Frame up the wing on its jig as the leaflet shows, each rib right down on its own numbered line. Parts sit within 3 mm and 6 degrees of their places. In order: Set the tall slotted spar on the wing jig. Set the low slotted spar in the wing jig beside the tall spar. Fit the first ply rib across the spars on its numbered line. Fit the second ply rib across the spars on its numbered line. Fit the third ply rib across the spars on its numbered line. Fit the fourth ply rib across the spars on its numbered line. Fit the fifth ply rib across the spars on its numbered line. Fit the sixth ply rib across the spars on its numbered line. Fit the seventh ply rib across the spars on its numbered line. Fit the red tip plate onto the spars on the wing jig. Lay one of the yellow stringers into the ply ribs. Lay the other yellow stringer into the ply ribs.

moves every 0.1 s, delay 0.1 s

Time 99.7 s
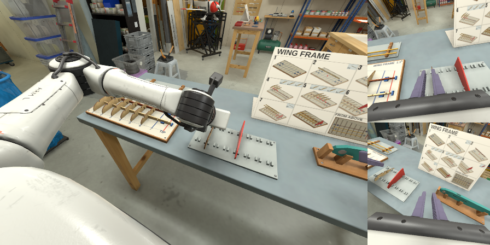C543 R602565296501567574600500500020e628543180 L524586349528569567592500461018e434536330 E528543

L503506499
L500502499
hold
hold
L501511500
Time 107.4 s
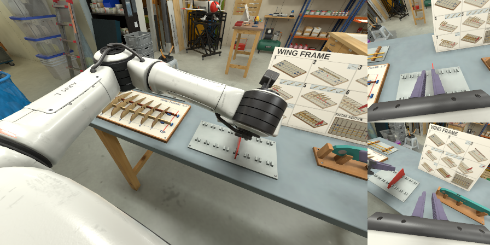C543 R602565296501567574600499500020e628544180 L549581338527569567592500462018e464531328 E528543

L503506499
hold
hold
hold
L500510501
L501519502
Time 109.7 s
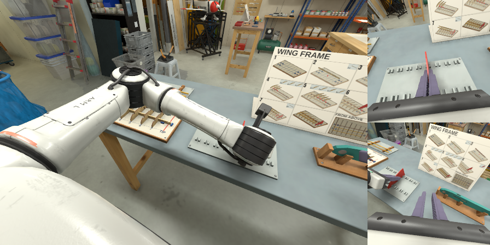C543 R602565296501567574600500500020e628544180 L551599337528570566592500461003e467542327 E528543

L482475509
L467482516e462487509
L458490521e450489509
L453497523e446494505
L452499524
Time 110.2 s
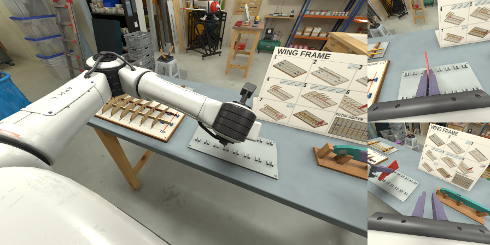C543 R602565296500567574600500500020e628544180 L539589343529569566592499461003e452535330 E528543

L453498524
L453498524
L452499524e442498486
L452499524
L453499523
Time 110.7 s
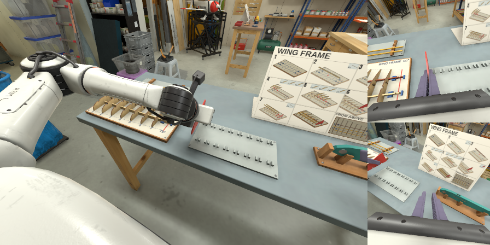C543 R602564296500567574600500500020e628544180 L512588355528570566592499461003e419534326 E528543

L454500522
L458501521
L470508515
L483514509
L493511504
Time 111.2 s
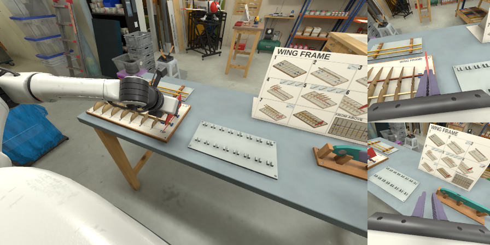C543 R602565296501567574600500500020e628544180 L489589366528570566592499461003e395536312 E528543

hold
hold
hold
L500502500
L500504500
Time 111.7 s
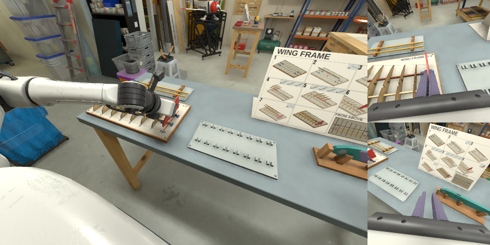C543 R602565296501567574600500500020e628544180 L487592367528570566592500461003e394537311 E528543

L500506500
L500507500
L500507500
L500507500
L500507500
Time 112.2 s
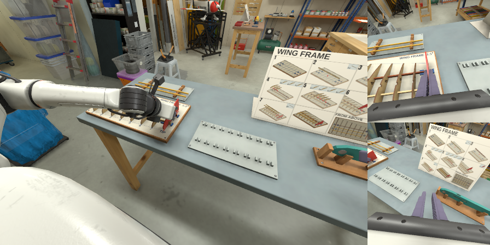C543 R602565296501567574600500500020e628544180 L487595367528570566592500461003e394538311 E528543

L500507500
hold
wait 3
L500501500500500500517
hold
hold
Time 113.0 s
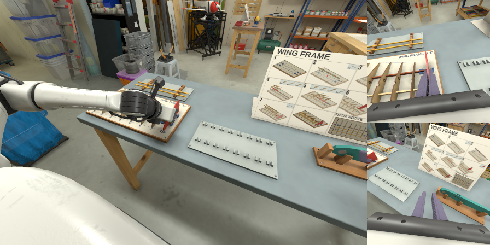C543 R602565296501567574600500500020e628544180 L487597367528569566592500461003e394539312 E528543

hold
hold
hold
L500494500
L500485500e499492500
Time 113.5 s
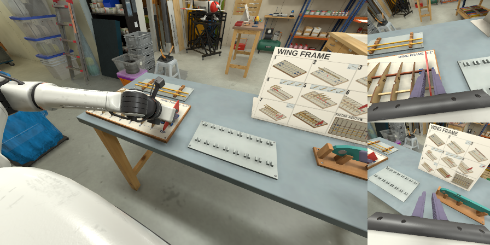C543 R602565296501567574600500500020e628544180 L487598367528570566592500461020e394539312 E528543

L499473500
L499463500
L493460500500502500500
L483462501500504500500
L472466501501506500500
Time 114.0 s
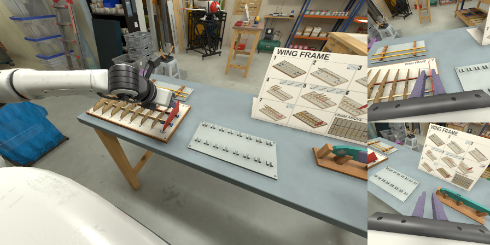C543 R602565296501567574600500500020e627544180 L484580367529569566591500459020e392535309 E528543

L466470501501508499500
L465473502501509499500
L467476502502508499500
L473486501502507499500
L482500501501504500500e490508481
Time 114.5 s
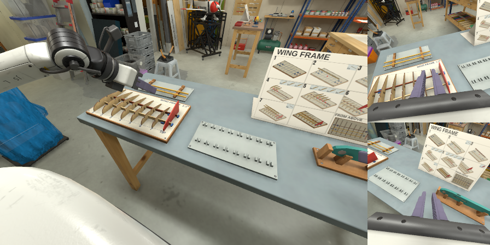C543 R602565296500567574600500500020e628544180 L466565367540567562584499447020e377536290 E528543

L491507501500502501500e496506491
Le499502497
hold
hold
hold
hold
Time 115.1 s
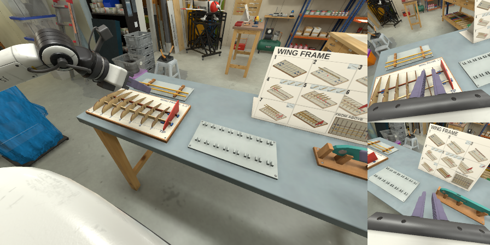C543 R602565296501567574600500500020e628544180 L463566367542567561583500444020e374538285 E528543

hold
B500500505
B501500513
B501500522
L499500500 B501500530
R499500501 L498500500 B502500538
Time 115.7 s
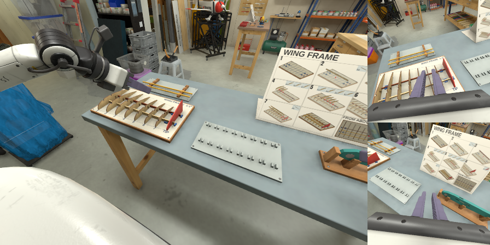C543 R602565296501567574600500500020e628544180 L463566367541567561583500444020e374538285 E528543

B503500546
B503500553
B503500559
B503500565
L499500500 B503501570
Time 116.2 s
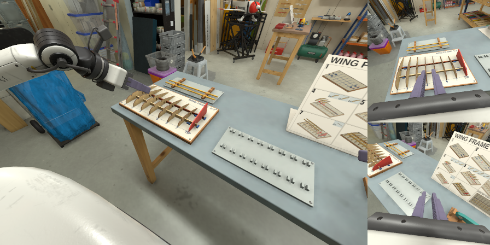C543 R601565296501567574600500500020e628544180 L462566367541567561583500444020e374538284 E528543

R499500501 B503501574
B504500576
B504500578
L501500500500499500500 B504500579
B504500580
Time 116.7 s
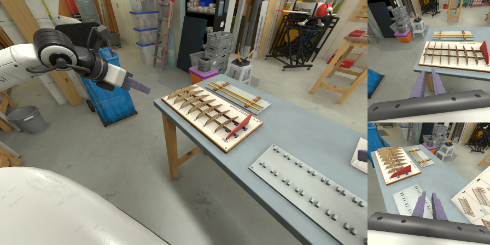C543 R601565297501567574600500500020e628544181 L462566367542567561583500444020e374538284 E528543

L499500500500500500500 B504500579
B503501576
L500500500 B503501573
B503500569
B503500565
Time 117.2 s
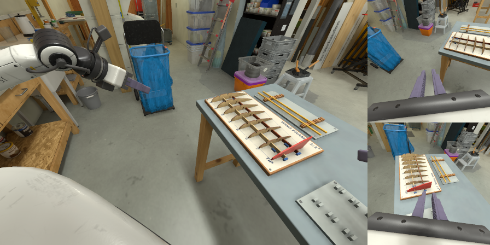C543 R601565297501567574600500500020e628544181 L462566367541567562583500444020e374538284 E528543

R501500499 B503500559
B503500552
L501500500 B503500545
B502500538
B501500530
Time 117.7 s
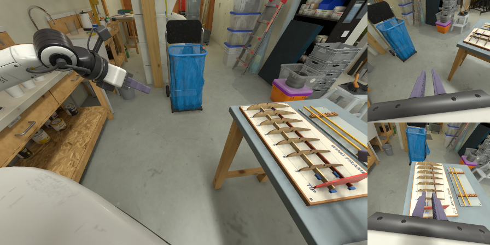C543 R601565296501567574600499500020e629544183 L462566367541567562583500444020e373538282 E528543

R500500499 B501500521
R501500499 L501500500 B501500512
hold
L501500500
hold
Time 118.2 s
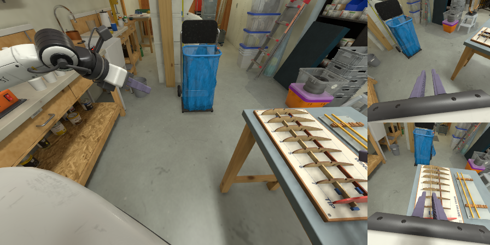C543 R602565296501567574600499500020e628544180 L463566367541567562583500444020e374538285 E528543

hold
E499500
E488499
E463496
E430493
E399490
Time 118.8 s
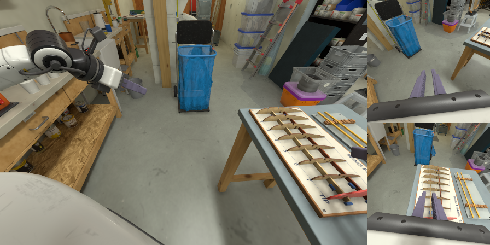C542 R598565301497567574600500505020e630544187 L455566365538567564586500449020e372538278 E525543

E377488
E369488
E377489
E400491
E435494
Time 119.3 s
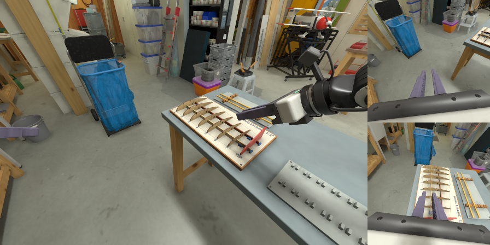C539 R545566341458567561582500557020e633545262 L391567320498567574600500502020e366539201 E493540

hold
hold
hold
hold
hold
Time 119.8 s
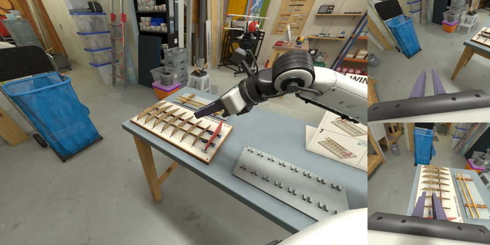C538 R511566349442567546562500579020e618546298 L369568284477567570595500531020e380539163 E476538

hold
R502503512
R505506526500499500500
R507509538
R508510547501499501500
R509511551501499501500
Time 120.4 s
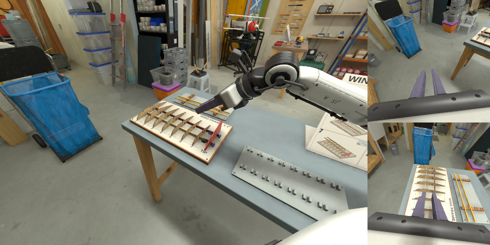C538 R513569362441567545561500579020e617547300 L369568284477567570595500531020e380539163 E476538

R509511552500499501500
R509511552501499500500
R509511553501499500500
R509511553501499501500
R510511552
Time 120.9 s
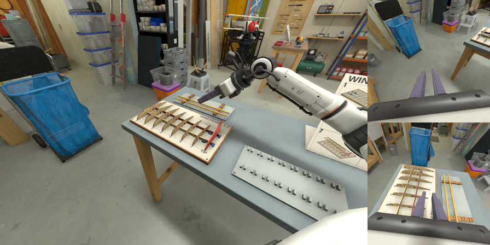C538 R517576391439566544558501581020e608554308 L369568284477567570595500531020e380539163 E476538

R510511551501499500500
R508513547501499500500
R505521532
R503528517
R502528508
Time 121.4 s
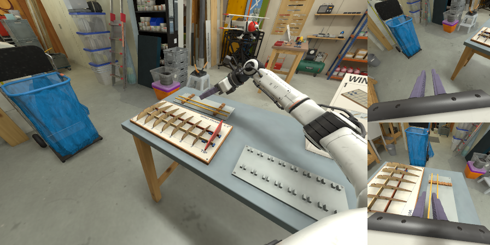C538 R521585414437565542557501582020e592558317 L369568283477567570595500531020e380539163 E476538

R501524503
R499514500
hold
hold
hold
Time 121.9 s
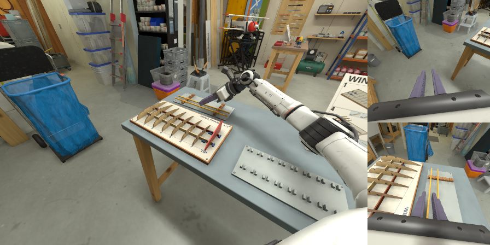C538 R521594415438565543557500582020e590561317 L369568284477567570595500531020e380539163 E476538

R502507501500499500500
R504513502
R503516501
R501514500
R500508500
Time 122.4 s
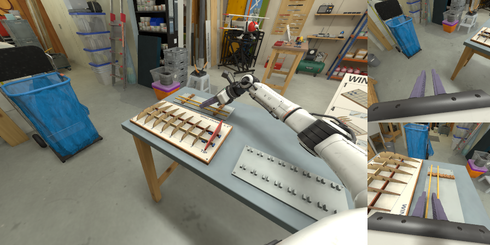C538 R522599415437565543556500583020e590563317 L369568284477567570595500531020e380539163 E476538

hold
hold
R500500500500500500480
hold
hold
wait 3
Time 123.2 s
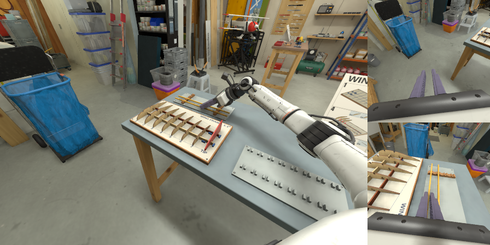C538 R522600416437565543556500583005e590564316 L369568284477567570595500531020e380539163 E476538

hold
hold
R500489500
R499477499
R494469492
R486469484
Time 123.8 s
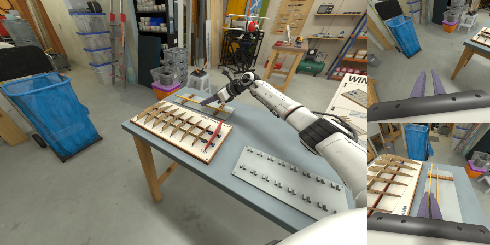C538 R522594415437565543556500583005e590562317 L369568284477567570595500531020e380539163 E476538

R477480474501499501500
R469493466
R467500463
R466500462500500501500
R466500462
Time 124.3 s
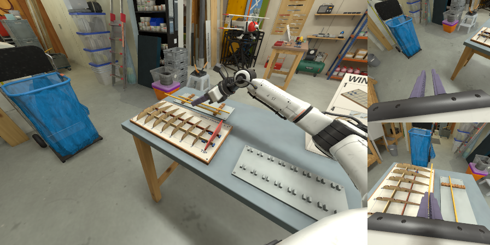C538 R507587398437564544556499583005e597561313 L369568284477567570595500531020e380539163 E476538

R467500463500500501500
R467500463500499501500
R466500463500499501500
R468502464500500501500
R472506468500500501500
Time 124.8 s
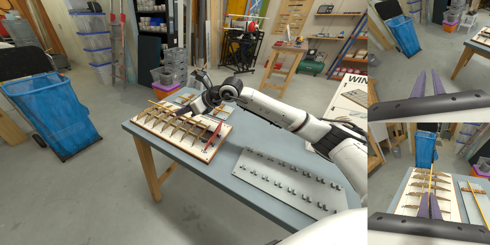C538 R489587377436563544556499583005e597563313 L369568284477567570595500531020e380539163 E476538

R482513480
R491517491
R497512497
hold
hold
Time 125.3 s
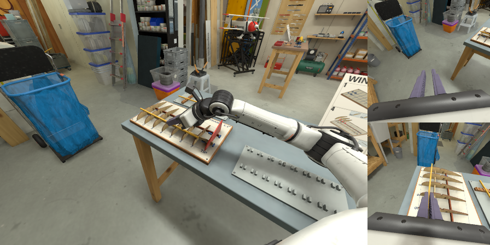C538 R482593369435562544556500583005e594568312 L369568284477567570595500531020e380539163 E476538

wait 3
R501501500
R501503500
R501505499
R501506500
R500505500
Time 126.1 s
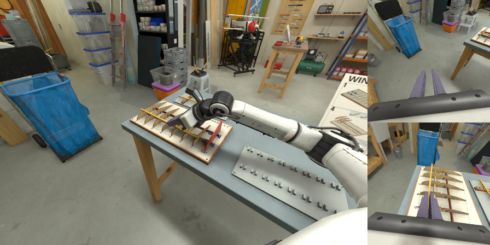C538 R483594369435562544556500583005e594568312 L369568284477567570595500531020e380539163 E476538

R500505500
hold
R500501500
hold
hold
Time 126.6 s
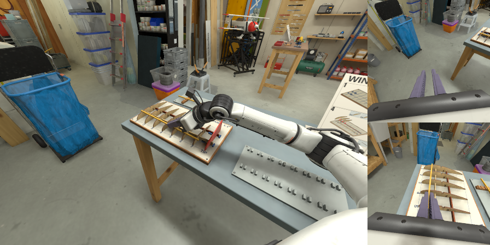C538 R483596369435562544556500583005e595569311 L369568284477567570595500531020e380539163 E476538

R500500500500500500515
hold
hold
hold
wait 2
R500494501
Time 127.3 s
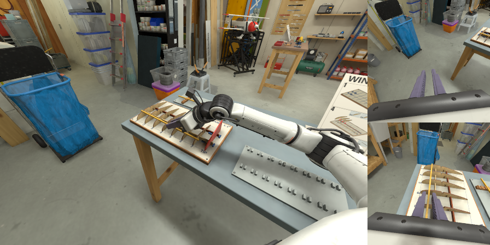C538 R483596369435562544556500583020e595569311 L369568284477567570595500531020e380539163 E476538

R501483502
R508480510
R520486523
R530493534499500499500
R533498538
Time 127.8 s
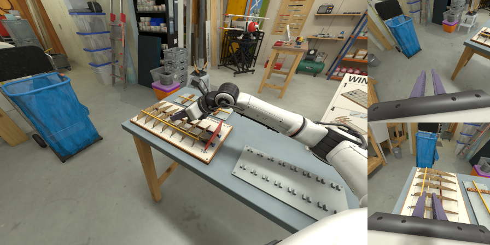C538 R487589374435562544556500583020e596565312 L369568284477567570595500531020e380539163 E476538

R533499538
R533500538
R533500539
R533501539500500499500
R533500539
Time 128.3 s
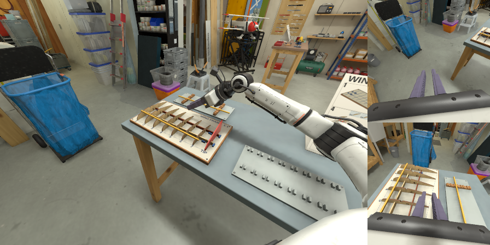C538 R507588398435563543556500583020e598562312 L369568284477567570595500531020e380539163 E476538

R533500538500501499500
R533501538
R531502537
R525508529
R515515516
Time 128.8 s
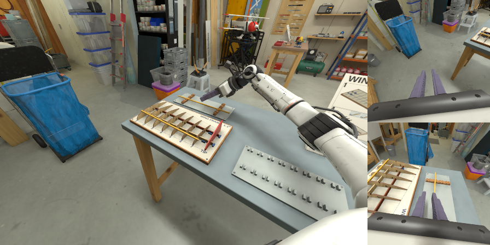C538 R524589419436563543556501583020e589559318 L369568283477567570595500531020e380539163 E476538

R507514507
R503508503500501499500
hold
hold
hold
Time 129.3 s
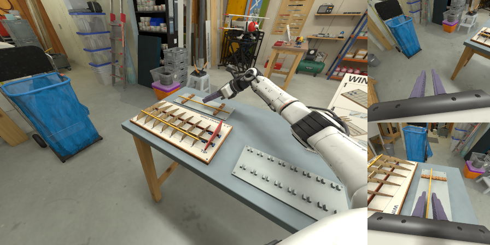C538 R526593422437564543556500583020e585559320 L369568284477567570595500531020e380539163 E476538

R500507501
R501514502
R500517502
R500514501
R500508500
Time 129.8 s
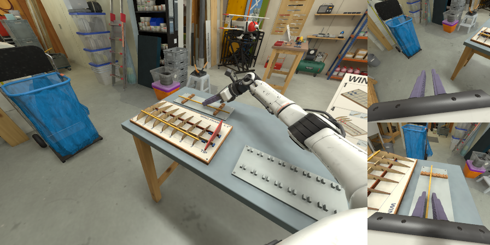C538 R526599423437564543556500583020e584561320 L369568284477567570595500531020e380539163 E476538

hold
hold
R500500500500499500480
hold
hold
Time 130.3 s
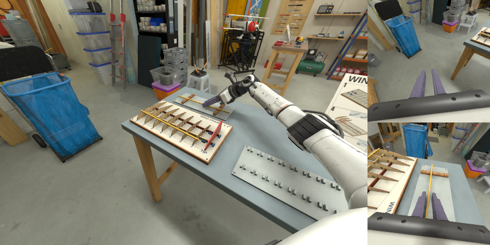C538 R527600423436564543556500583020e583561320 L369568284477567570595500531020e380539163 E476538

hold
hold
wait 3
R500489500
R499477499
R495470494
